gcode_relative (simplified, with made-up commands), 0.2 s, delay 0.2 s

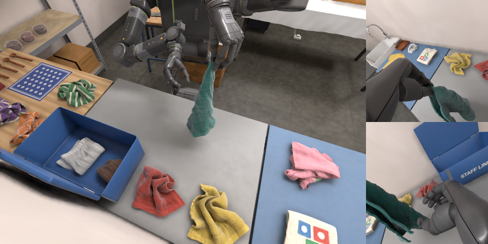R 474 78 1019, 56 72 -41, 79 -62 0, 31, tips 15 24 124, 21 70 125, 4 70 125, -13 70 122, -28 72 109. L 548 198 1188, 18 -6 -98, -68 -73 -8, 0, tips 14 -40 126, 20 -53 126, 4 -51 127, -13 -47 122, -28 -49 109. Base. Camera 969 207 1514, -53 -14 -84, -25 97 0

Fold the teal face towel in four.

T1 G91 G1 X0.0 Y0.0 Z0.0 A0.0 B0.0 C0.0 S30.8
T2 G91 G1 X0.0 Y0.0 Z0.0 A0.0 B0.0 C0.0 S0.2
